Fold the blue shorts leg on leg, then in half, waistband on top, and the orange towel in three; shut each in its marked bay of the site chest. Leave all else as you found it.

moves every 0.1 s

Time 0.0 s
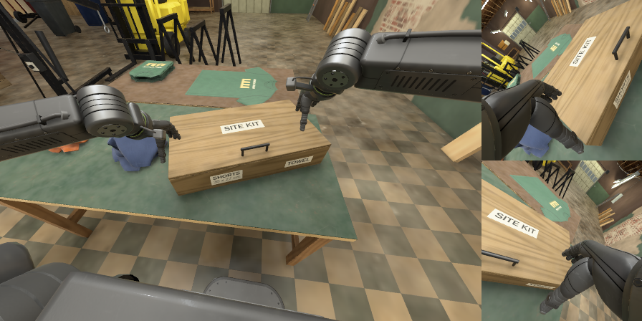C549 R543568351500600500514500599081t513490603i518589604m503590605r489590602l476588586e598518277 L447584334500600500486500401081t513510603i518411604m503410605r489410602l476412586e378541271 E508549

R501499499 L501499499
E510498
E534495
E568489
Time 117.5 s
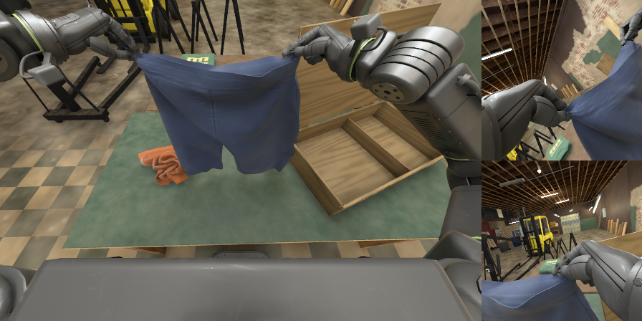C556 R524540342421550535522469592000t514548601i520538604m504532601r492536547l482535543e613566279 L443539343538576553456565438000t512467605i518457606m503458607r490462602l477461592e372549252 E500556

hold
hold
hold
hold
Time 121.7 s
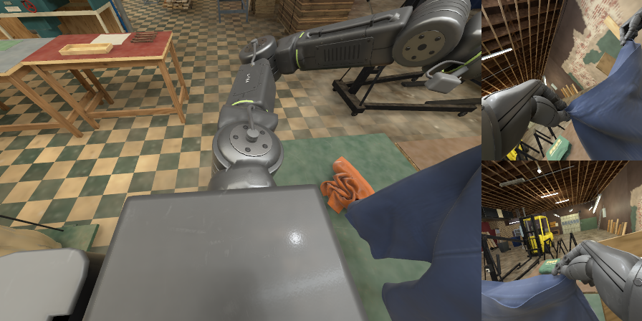C555 R612540214530550581594469485000t514548601i520538604m504532601r492536547l482535543e556566120 L607540294555576466435565540000t512467605i518457606m503458607r490462602l477461592e511549359 E586555

B495500500
B482499499
B466498498
B454497498
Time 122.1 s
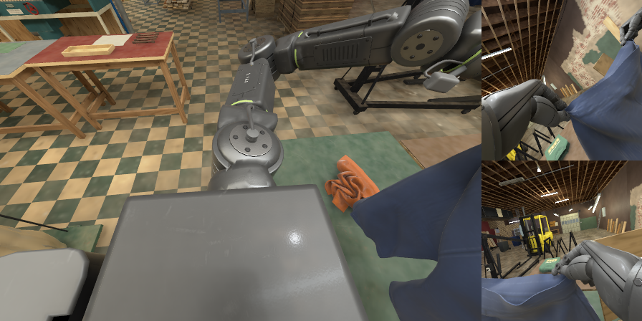C555 R611541214529550581594469485000t514548601i520538604m504532601r492536547l482535543e555566120 L605540294555577466434564539000t512467605i518457606m503458607r490462602l477461592e510549359 E586555

B449496498
B453496498
B464498499
B482499499
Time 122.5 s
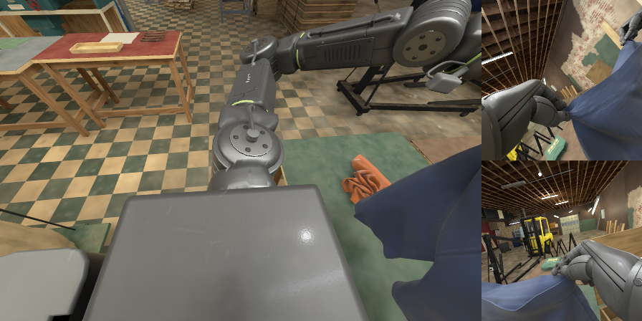C555 R613539214530549582594468484000t514548601i520538604m504532601r492536547l482535543e560566121 L608539294556576466435565540000t512467605i518457606m503458607r490462602l477461592e516549360 E586555

hold
L508503501500500501500
hold
hold
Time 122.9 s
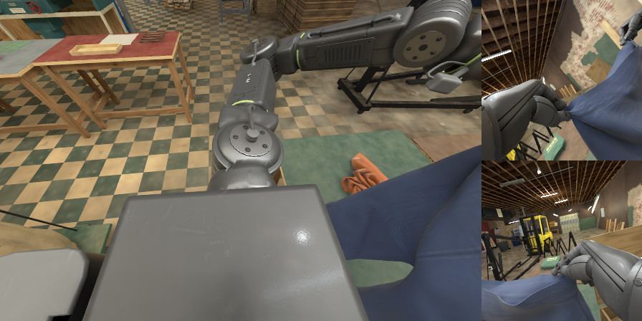C555 R612541214530550581594469485000t514548601i520538604m504532601r492536547l482535543e554566120 L607541294555577466434564540000t512467605i518457606m503458607r490462602l477461592e510549359 E586555

hold
hold
hold
hold
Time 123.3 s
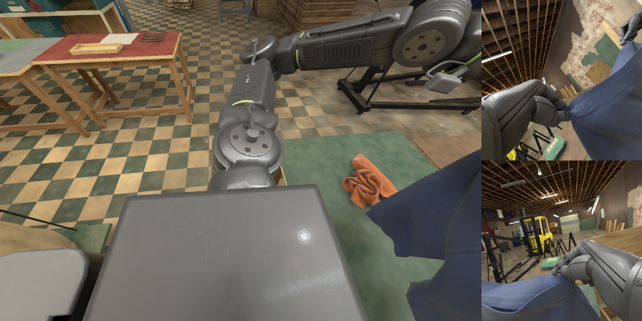C555 R612540213530550581594469485000t514548601i520538604m504532601r492536547l482535543e556566120 L607540294555576466435565540000t512467605i518457606m503458607r490462602l477461592e512549359 E586555

L501500500
hold
hold
hold
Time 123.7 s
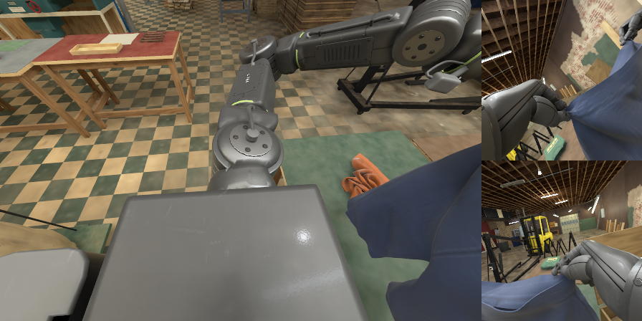C555 R612540214530550581594469485000t514548601i520538604m504532601r492536547l482535543e556566120 L607540294555576466435565540000t512467605i518457606m503458607r490462602l477461592e511549359 E586555

hold
hold
hold
hold
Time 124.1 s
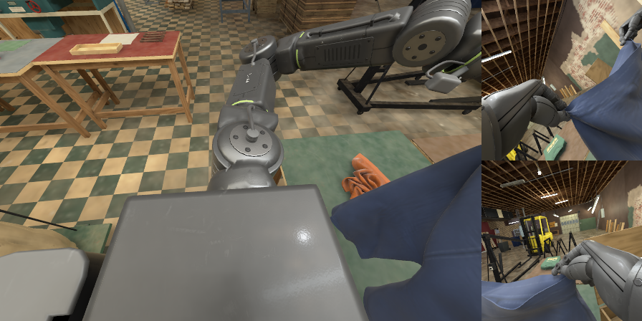C555 R612540214530550581594469485000t514548601i520538604m504532601r492536547l482535543e556566120 L607540294555576466435564540000t512467605i518457606m503458607r490462602l477461592e511549359 E586555

hold
hold
hold
hold
